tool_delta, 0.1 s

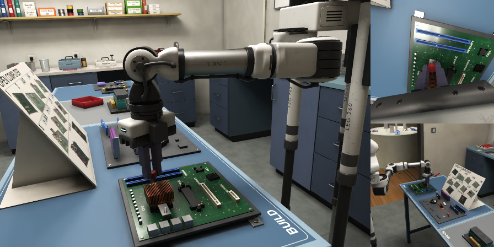R -84 272 544, 0 100 0, 72 0 69, 16. Base. Camera 335, -1 30 95, 100 5 0

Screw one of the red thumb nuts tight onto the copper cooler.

R500500500500500560484 B500500500
